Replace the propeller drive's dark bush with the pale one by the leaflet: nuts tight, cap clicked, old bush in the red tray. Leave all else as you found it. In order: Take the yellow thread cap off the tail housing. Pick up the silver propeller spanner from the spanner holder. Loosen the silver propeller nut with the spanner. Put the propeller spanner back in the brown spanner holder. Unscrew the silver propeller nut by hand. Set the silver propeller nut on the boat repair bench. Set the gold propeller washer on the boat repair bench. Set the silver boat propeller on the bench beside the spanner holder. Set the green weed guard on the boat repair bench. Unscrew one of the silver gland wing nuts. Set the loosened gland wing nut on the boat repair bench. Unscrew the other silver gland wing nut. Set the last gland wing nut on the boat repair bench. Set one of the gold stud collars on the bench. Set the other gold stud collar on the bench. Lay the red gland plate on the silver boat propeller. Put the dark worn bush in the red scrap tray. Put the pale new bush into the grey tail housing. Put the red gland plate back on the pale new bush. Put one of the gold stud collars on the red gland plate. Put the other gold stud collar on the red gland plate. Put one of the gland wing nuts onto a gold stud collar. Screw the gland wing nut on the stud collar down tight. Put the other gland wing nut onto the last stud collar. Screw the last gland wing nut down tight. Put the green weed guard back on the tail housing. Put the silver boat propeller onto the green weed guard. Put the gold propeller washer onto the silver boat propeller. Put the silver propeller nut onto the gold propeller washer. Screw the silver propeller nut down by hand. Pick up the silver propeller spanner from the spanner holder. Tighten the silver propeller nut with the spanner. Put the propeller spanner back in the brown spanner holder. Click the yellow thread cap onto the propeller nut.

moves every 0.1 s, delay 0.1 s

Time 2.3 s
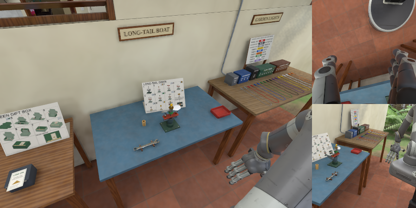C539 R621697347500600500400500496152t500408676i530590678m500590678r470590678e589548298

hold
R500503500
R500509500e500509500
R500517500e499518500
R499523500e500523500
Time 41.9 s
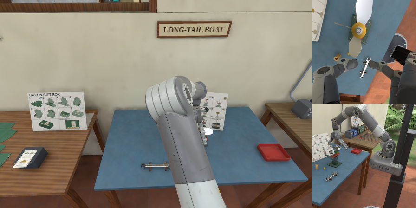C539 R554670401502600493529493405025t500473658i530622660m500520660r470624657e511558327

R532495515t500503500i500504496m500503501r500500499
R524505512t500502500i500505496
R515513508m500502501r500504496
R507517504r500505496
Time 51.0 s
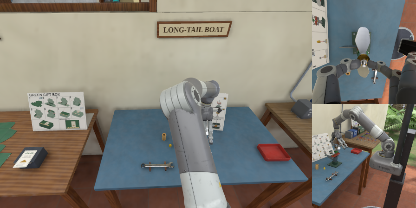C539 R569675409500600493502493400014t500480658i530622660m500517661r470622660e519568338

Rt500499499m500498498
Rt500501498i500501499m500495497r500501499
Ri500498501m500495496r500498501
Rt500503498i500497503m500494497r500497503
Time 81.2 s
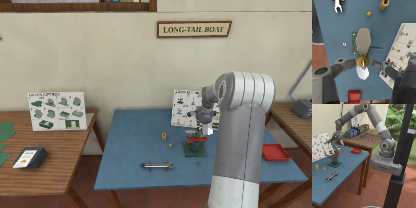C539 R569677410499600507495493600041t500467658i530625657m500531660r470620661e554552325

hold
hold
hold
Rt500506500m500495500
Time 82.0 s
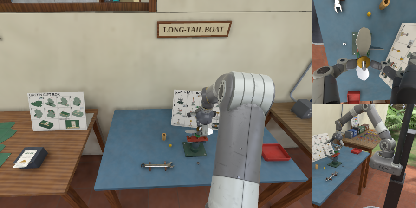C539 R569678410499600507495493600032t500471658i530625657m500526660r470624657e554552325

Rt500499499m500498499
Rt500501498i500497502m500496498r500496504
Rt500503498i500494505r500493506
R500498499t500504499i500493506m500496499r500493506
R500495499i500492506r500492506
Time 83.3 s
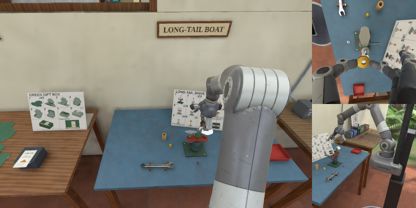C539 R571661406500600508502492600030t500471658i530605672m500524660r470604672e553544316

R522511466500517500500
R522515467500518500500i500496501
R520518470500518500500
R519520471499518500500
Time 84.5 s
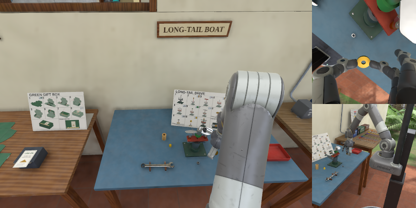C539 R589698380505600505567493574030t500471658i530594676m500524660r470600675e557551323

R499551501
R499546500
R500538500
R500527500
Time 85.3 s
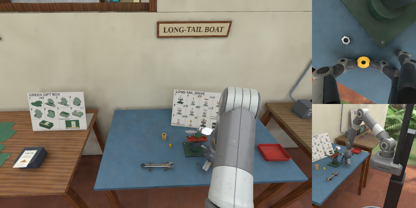C539 R589729381506600506567492574030t500471658i530595676m500524660r470600675e564571340

R500503500
hold
hold
hold
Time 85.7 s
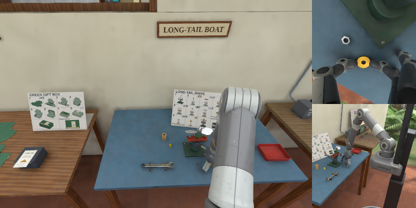C539 R589730381506600507567490574030t500471658i530595675m500524660r470600675e564571340

Rt500502499m500496498
R500501500t500500501i500500501m500499500
Rt500498500i500500501m500502500
R500500500t500497500i500499500m500503500
R500494500t500495500i500500499m500505500
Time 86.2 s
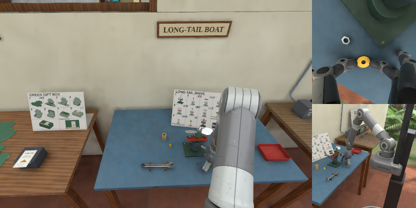C539 R589730381506600507567490574031t500471658i530596676m500525660r470600675e564571340

R500487500t500495500i500505497m500507500r500507496
R500476500t500497500i500519489r500514491
R500465499i500519489r500519487
R500455500i500520487r500517488
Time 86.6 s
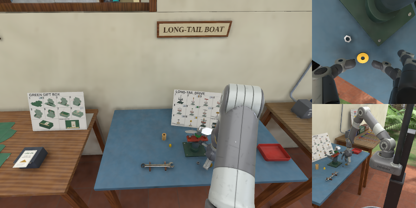C539 R589722380506600506567491574042t500466658i530605670m500531661r470608670e563567337

R500450500i500513491r500512490
R500448500i500510493r500507494
R500447500499499501500
R500447500499494501500i500503498r500503498
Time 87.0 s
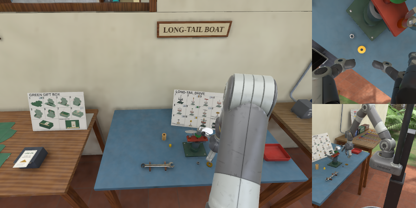C539 R589700381506600507567491574043t500466658i530623658m500532661r470623659e557553326

R501449500499488500500
R500455500499484500500m500499500
R499463503499482500500
R493470512499478500500
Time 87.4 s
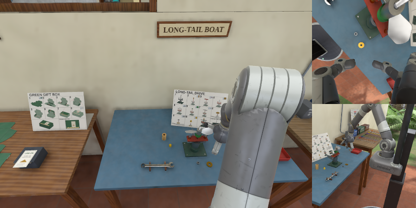C539 R589679381504600507552492585043t500466658i530624657m500532661r470625657e555542313

R485474523499475500500
R478479533499471500500
R475483538499468500500
R476488537499470501500
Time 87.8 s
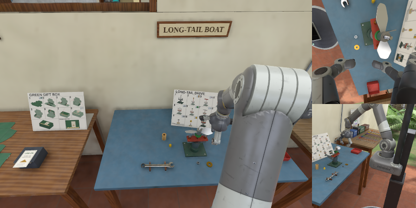C539 R581668392501600508513492599042t500466658i530624658m500531661r470625657e555541310

R478495534500474501500
R481504528501479500500
R485512523501483500500
R489522517500485500500
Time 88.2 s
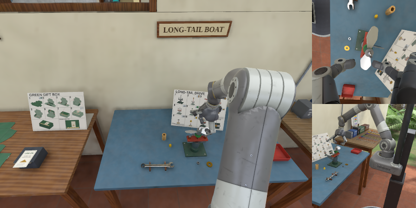C539 R572667406498600507475493597042t500466658i530624658m500531661r470625657e556546317

R493529511500486500500
R496528505501490500500
R499522502501495500500
R500516500
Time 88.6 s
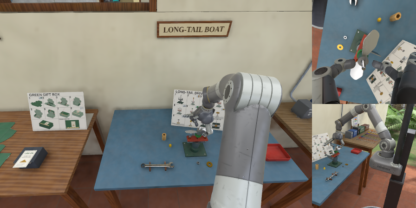C539 R569679410497600506458493590042t500466658i530624658m500531661r470625657e558553325

R500510500
R500505499
hold
hold
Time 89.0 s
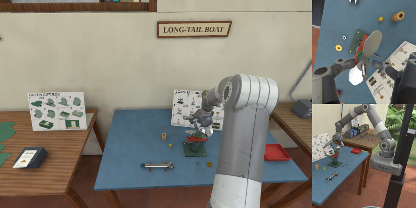C539 R569683410497600506458493590042t500466658i530624658m500531661r470625657e559555327

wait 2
R500500500t500506500m500494500
hold
Rt500506500
Rt500504500m500494500
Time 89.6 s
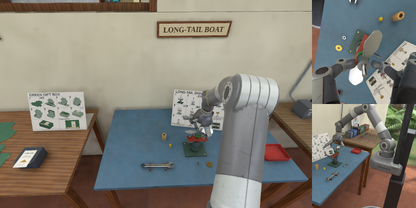C539 R569683410497600506458493590038t500468658i530624658m500529661r470625657e559555327

Rt500503500m500494500
hold
Rt500499499m500499499
Rt500501498i500499500m500495497r500499501
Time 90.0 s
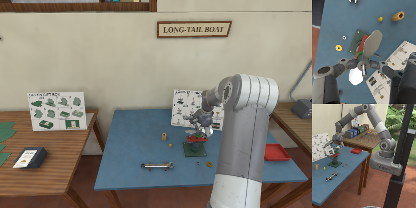C539 R569683410497600506458493590027t500472659i530624658m500522661r470625657e559555327

Rt500504497i500496504m500491495r500495504
Rt500507497i500492507m500488495r500492507
R500497500i500492507m500490495r500492506
R500494500t500508497i500491507m500489495r500492506
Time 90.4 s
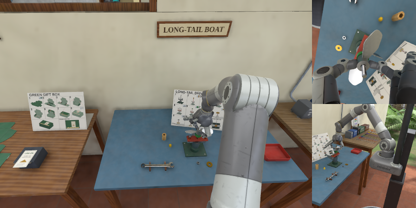C539 R569683410497600506458493590025t500473657i530618663m500520659r470620661e559555327

R500486500i500493505r500492506
R500476500i500495503r500492505
R501468500i500497502m500488495r500492505
R500465500i500496502r500492505
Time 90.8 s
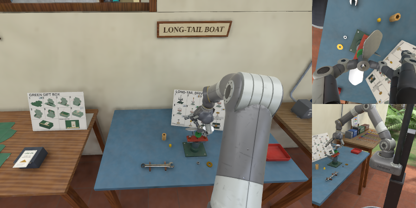C539 R569677410497600506458493590024t500473657i530609669m500520659r470611668e558552324

R500467500i500495503r500492505
R500469499r500492505
R495477497i500495503r500494503
R487489493
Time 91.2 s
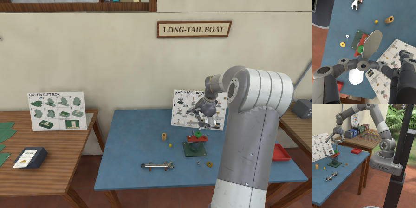C539 R569661409497600507458493590024t500473657i530604672m500520660r470600674e556547319

R477505487
R468519482r500498501
R463528479
R462532479
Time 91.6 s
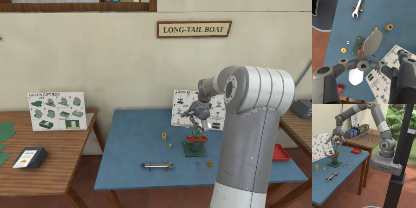C539 R560663404497600506458493590024t500473657i530601674m500520660r470598675e553544315

R461533481
R460534484
R460535487
R459535491
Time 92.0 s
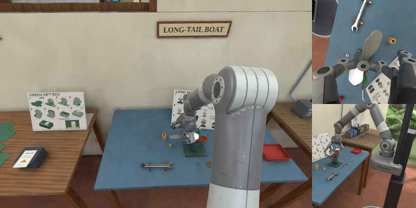C539 R540680395497600506458493590024t500473657i530601674m500520660r470596676e547544317

R458535496
R458535501
R458534505
R458533508
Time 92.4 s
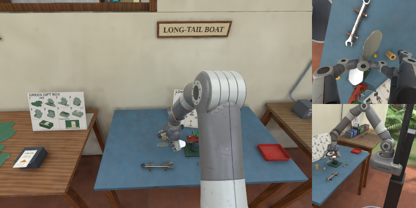C539 R524694394498600506458494590024t500473657i530601674m500520660r470596676e538551325

R458534510
R460535511
R465535509
R473535507
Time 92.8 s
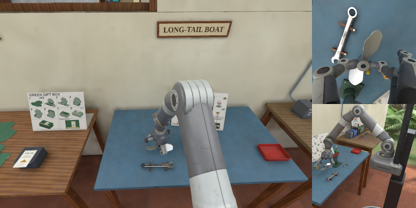C539 R506710398498600506458494590024t500473657i530601674m500520660r470596676e526563336

R482531505
R492524502
R499516501
R501510500
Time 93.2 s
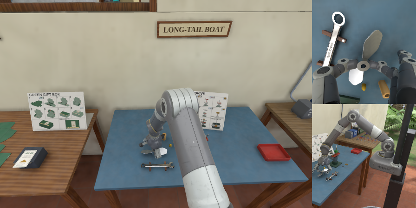C539 R497725400498600506458494590024t500473657i530601674m500520660r470596676e519574342

R501505501
hold
hold
hold
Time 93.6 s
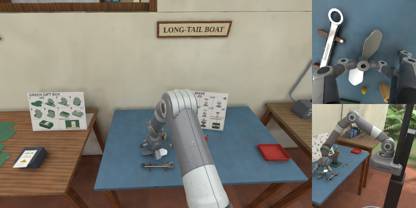C539 R497727400497600506458493590024t500473657i530601674m500520660r470596676e519576343

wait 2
Rt500504499m500494498
Rt500501500m500499500
R500499500t500498500m500501500
R500497499t500497500m500502500
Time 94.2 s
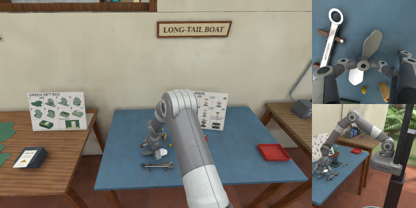C539 R497727400497600506458493590026t500473658i530601674m500521661r470596676e519576343

R500493499t500496500m500503499
R501486500t500492500i500507496m500510499r500508496
R507478501500501500500t500494500i500513491r500516490
R516472502500502500500t500497500i500517488r500521487
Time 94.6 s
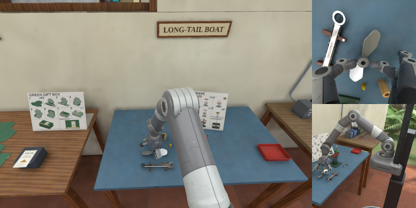C539 R498722400497600507458493590037t500467658i530604672m500527660r470600674e520574342

R528470503500504500500i500516488r500519487
R538470505500505500500i500512491r500513490
R544472505499506500500i500507494r500507494
R546474506499507500500r500504496
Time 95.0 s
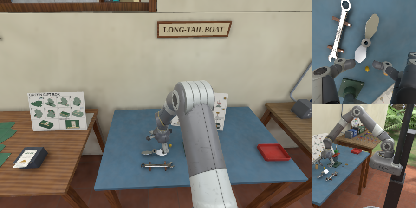C539 R511709402498600507464492593043t500466658i530623659m500532660r470621661e527564337

R546476506499508500500i500501499r500505496
R547475506499509500500i500504496
R547474506500509500500
R547475506500508500500i500504496
